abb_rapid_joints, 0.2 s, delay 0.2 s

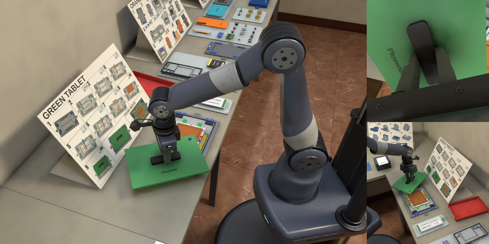R joints 14 26 91 0 63 -19, 466 -99 851, -1 0 -100, 11 -99 0, 25. Torso joints 359. Camera 540 626 1673, -13 -72 -68, -98 18 0
MoveAbsJ [13.6,26.2,90.9,-0.4,63.4,-19.4], vmax, fine, tool0;
g_MoveTo 25.0;
Set_torso [359.4];

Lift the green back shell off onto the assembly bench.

MoveAbsJ [4.7,31.5,85.5,-0.1,63.3,16.6], vmax, fine, tool0;
g_MoveTo 0.3;
